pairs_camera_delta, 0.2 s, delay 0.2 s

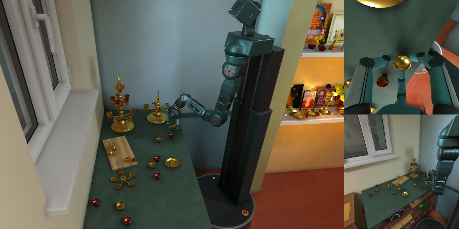R 12 87 1772, -3 86 51, 100 5 -1, 39, tips 0 -27 152, 26 15 152, -24 14 153. Base. Camera 1019, 3 -86 -51

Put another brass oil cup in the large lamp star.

position x=+0 y=+1 z=+1 rotation rx=+0.1 ry=+0.0 rz=+0.1 grip=-17 thumb thumb_x=+0 thumb_y=+5 thumb_z=-1 index index_x=-6 index_y=-4 index_z=-2 middle middle_x=+6 middle_y=-4 middle_z=-2 | base forward=+0 left=+0 turn_left=+0.0
